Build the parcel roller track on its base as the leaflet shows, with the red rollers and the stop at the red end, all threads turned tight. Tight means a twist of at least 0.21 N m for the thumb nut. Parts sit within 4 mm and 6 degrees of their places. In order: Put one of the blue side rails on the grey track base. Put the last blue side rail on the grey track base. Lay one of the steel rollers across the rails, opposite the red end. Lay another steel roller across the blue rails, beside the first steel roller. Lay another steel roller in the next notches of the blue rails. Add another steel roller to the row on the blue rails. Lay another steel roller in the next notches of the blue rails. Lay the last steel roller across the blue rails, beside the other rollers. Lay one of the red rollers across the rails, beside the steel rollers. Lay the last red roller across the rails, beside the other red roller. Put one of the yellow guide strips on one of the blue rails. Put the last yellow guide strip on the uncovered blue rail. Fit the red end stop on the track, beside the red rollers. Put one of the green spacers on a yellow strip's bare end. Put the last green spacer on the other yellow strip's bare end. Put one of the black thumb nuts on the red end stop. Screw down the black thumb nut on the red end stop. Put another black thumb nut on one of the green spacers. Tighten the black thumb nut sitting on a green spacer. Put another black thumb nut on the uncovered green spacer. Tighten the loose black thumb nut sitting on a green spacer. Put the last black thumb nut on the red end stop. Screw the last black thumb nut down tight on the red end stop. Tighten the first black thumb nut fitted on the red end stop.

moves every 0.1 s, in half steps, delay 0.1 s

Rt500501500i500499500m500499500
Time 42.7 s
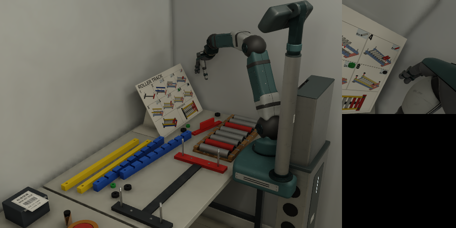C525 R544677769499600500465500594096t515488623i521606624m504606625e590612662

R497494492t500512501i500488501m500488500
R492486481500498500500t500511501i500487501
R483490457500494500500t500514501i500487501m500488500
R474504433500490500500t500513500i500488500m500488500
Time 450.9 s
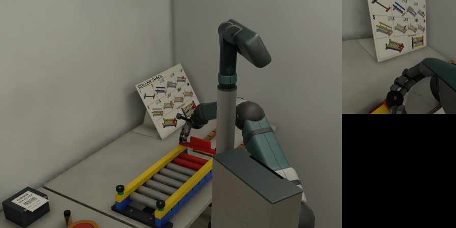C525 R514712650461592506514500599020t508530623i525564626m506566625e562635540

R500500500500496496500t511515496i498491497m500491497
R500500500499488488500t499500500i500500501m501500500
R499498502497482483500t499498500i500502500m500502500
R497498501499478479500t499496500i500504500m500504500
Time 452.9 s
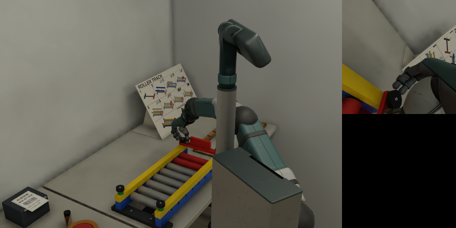C525 R513712650520596518433500574038t515520624i524573625m506574625e558640542

R500500500500500500500
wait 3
Rt501504500i500496500m500495500
hold
Ri500496500
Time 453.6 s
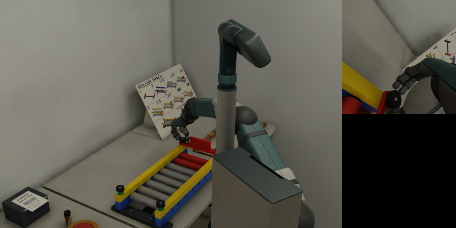C525 R513711650520596518433500574037t515521624i524573625m506573625e558640542

Rt500504500i500496500m501495500
Ri500496500m501495500
Rt500503500i500496500m500495500
Rt500498500i500496500m499500500
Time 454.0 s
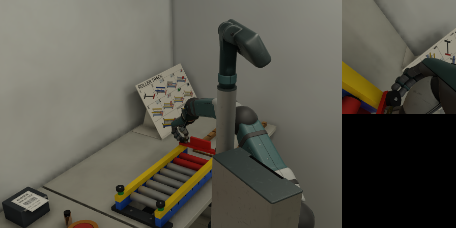C525 R513712650520596518433500574027t515525624i524567625m507567625e558640542

Rt500505499i500499500m500497499
Rt501517496i499494498m500492497
Rt502527491i498488496m500486494
R503500499497506505500t502520494i499490497m499489496
R502500501490518511500t501520494i499490497m499488495
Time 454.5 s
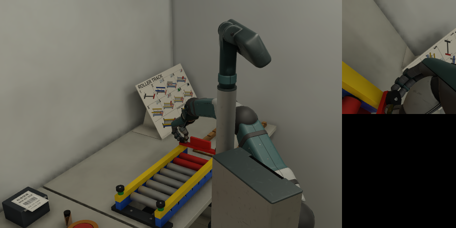C525 R513712650520596518433500574023t516528624i524565625m507566625e558640542

R503498504486526516500
R505498504487530518500t503523493i498489497m499486495
R505498503489530519500t504526491i498488496m499485494
R505500503489530519500t506529489i498487496m499483493
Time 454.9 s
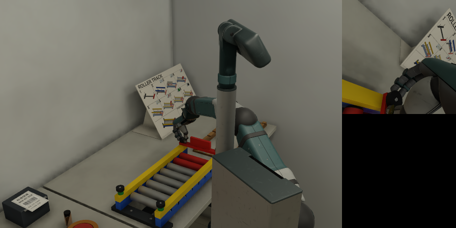C525 R513712650510599506449500586022t512527624i524564625m506566625e558642543

R508500502491530520500t508529489i498488496
R508500502492530521500
R508500502492532521500t511529489
R511500501492532521500
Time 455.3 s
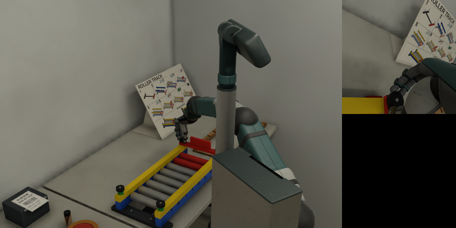C525 R512711650496600499469499595021t508528623i524562625m507567625e559641543

R511500501494532522500t515529489
R511502501496532522500
R511500501498532523500
R511500501498530523500t517527490m499480492
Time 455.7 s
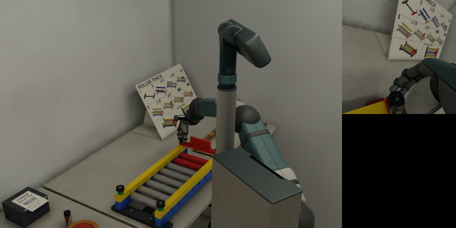C525 R513712650479598499491499600020t507530623i526562625m506567625e560639542

R512502499500530524500
R513502500501530527500t519527490i496488495
R512502499500524522500
Rt520527490i495487495
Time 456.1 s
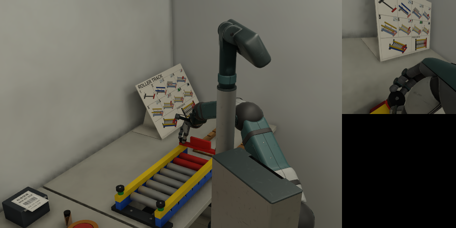C525 R513712650463593505511499599020t508530623i526563625m505568625e561636540

hold
R508500502499504502500
Rt520528489i496484493
Rm500483493
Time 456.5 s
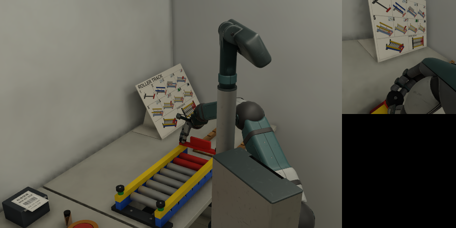C525 R514712650461592506514499599021t511529623i524565626m505566625e562635539

R504500500
Rt512522493i498487496m500487495
R502500501498496495500t505507499i499496499m500495499
R500500500499490488500t500499500i500501500m500501500
R500500500499482484500t500497500i500503500m500503500
R499500502499478479500t501495500i500505500m499505500
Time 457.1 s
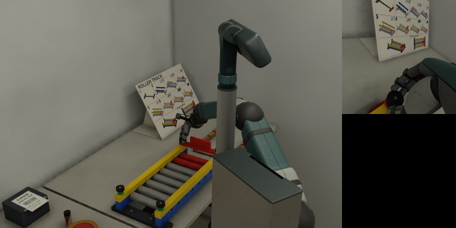C525 R513712650464593504509499600023t510528623i524566625m505567626e562636540

R499498502500476478500t503491501i499507500m500507500
R497498501501474478500t504493501
R496498500503472479500t503496501i500503500m501502500
R496498500503472479500t502500500
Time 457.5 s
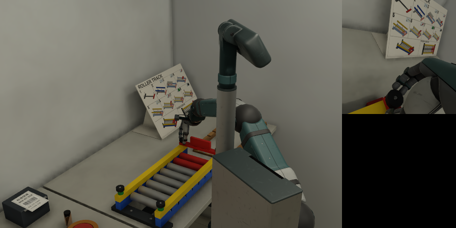C525 R514712650480598498491500600038t512521624i524573625m505574626e560639542

R497498501503474479500
R498498499505474480500
R496500498507472481500t501500500
R496500498509472482500
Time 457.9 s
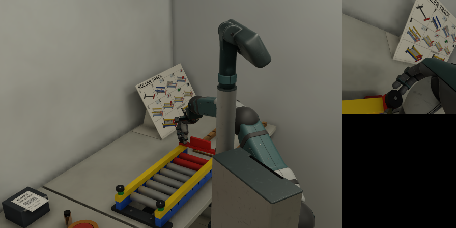C525 R514712650496600499470500595038t514520624i524574625m506574626e559641543

R496500498509474482500
R497500496509474482500
R495500496510472483500
R495500496512472484500
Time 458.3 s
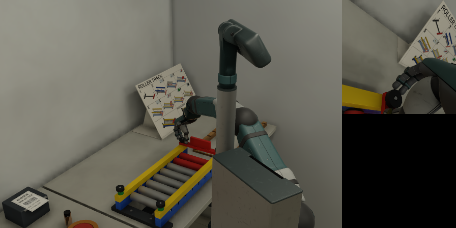C525 R513712650509599505451500587038t515520624i524574625m506574626e558642543

R497500496512474484500
R499500497511476485500
R499498497507486490500
hold
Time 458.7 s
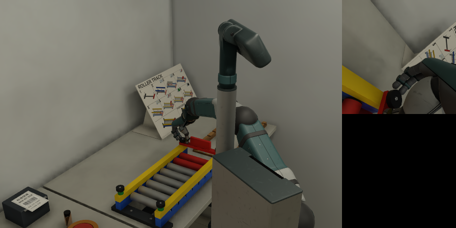C525 R513712650519597517434500575038t515520624i524574625m506574626e558640542

R500500500500500500500
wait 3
Rt500505500i500495500m501494500
hold
Ri500495500m500494500
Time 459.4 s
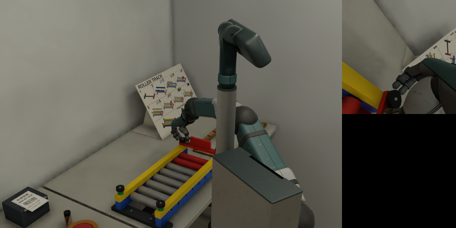C525 R513712650520596518433500574037t515521624i524573625m506573626e558640542

Rt500504500i500494500m500494500
Rt500504500i500495500m500494500
Rt500499500i500494500m500499499
Rt500505499i499497499m500496498
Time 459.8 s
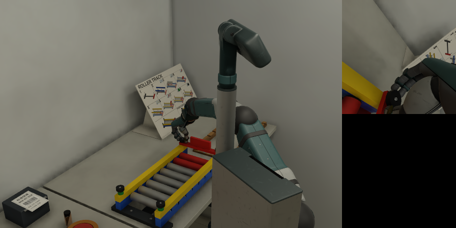C525 R513711650520596518433500574026t515525625i524566626m507566626e558640542

Rt502518495i498492497m499491496
Rt503529490i498487495m499485494
Rt503530489i498485495m499485494
R500498500498506504500i498485495m499484493
R502498501490518511500t504529489
R504498502488526516500
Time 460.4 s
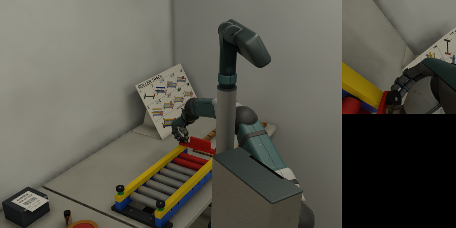C525 R513712650519597517434500575022t514527624i524565625m506565625e558640542

R505498503487530518500t506529489
R505498503489530519500
R505498503489530519500
R507498503491530520500t510530489
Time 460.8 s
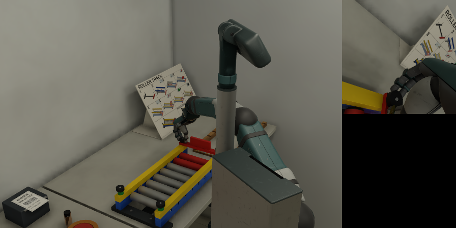C525 R513712650509599505451499587022t510527624i524564625m506565625e558641543

R507498503491530520500
R510500502492530521500
R510500502494532522500
R511500501494532522500t512530488
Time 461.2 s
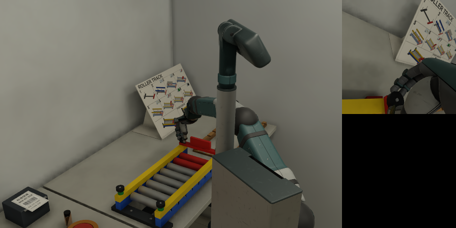C525 R512712650494600499471500596021t510528624i524562625m506566625e559641543

R513500502496530522500
R513500500498530523500
R513502500497532525500t514529489m499480492
R513502500497532525500
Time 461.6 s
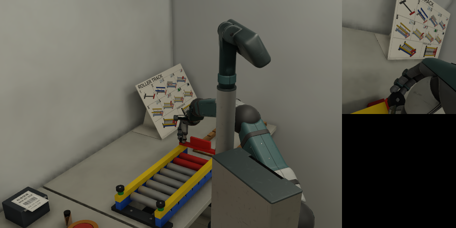C525 R512711650477597499493499600020t509529623i524561624m506568625e560638542

R515502501499530526500t517528490
R516502499501524521500
hold
Rt519528489m498477491
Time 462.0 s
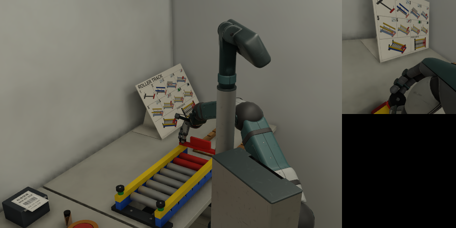C525 R512711650461592506512499599020t507530623i525561624m507569626e561635539

R513504502497504501500
Rt520529489
hold
Rt511515496i498495498m499488496
Rt499500500i500501500m500499500
Rt499498500i500502500m500502500
Rt500496500i500504500m500504500
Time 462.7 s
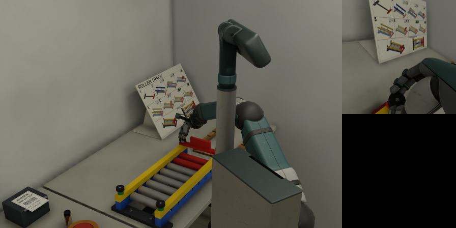C525 R512711650460592506513499599022t508528623i525562624m507570626e562635539

Rt503489500i500512500m500509499
Rt506476500i500522500m499521498
Rt506481501i498526500m499515499
R501500498t504488501i498515501m499508500
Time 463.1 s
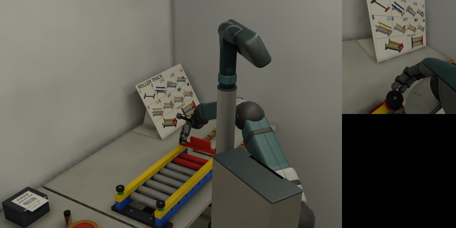C525 R514712650460591506515500599044t510518624i525574625m507580626e562635540

R499500497t502497500i499505500
Rt501500500m500499500
R501486498i500498500m500499500
R502464496501498498500
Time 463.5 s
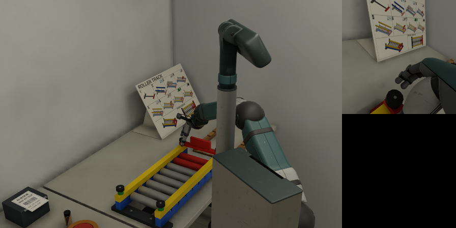C525 R514712650460592506515500599067t514506624i524588625m506588625e562635539

R509448480502492492500t501500500
R518442453501482483500
R524442434501476478500
R526446426502472477500
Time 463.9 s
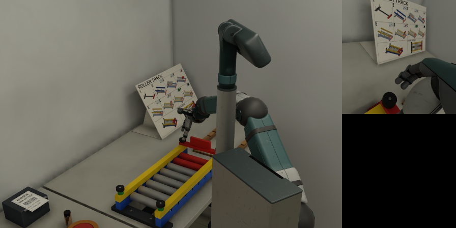C525 R516702645466594504508498600066t515506624i524587625m506588625e564628534

R527450424503470475500
R527454424501470474500
R526454426500472476500
R525456428500472476500
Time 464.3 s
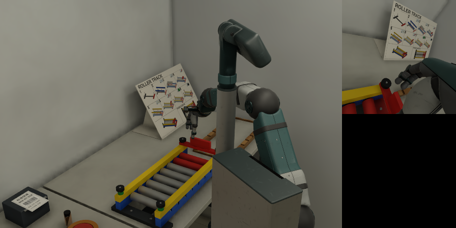C525 R523691628483599501486496599066t515506624i524587625m506588625e569616520

R524462436501474478500
R518470449501480485500
R511480468499486488500
R504492486
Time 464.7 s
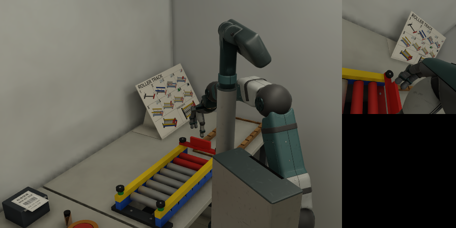C525 R528683615497600501467499595066t515506624i524587625m506588625e573609508

R502500496
hold
hold
hold
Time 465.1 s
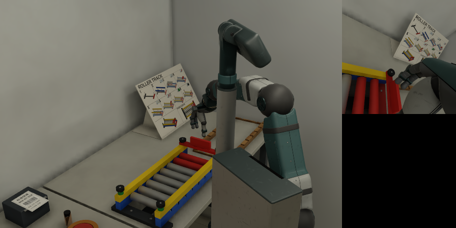C525 R529682613500600500465500593066t515506624i524587625m506588625e573609507

hold
hold
hold
hold
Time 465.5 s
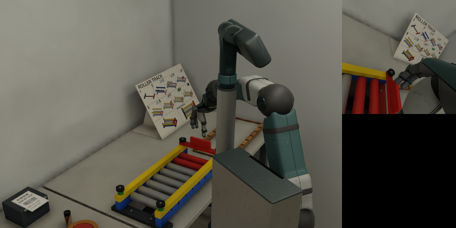C525 R529682613500600500465500594066t515506624i524587625m506588625e573609507

hold
hold
hold
hold
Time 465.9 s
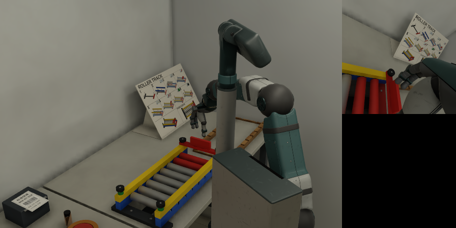C525 R529682613500600500465500594066t515506624i524587625m506588625e573609507

done
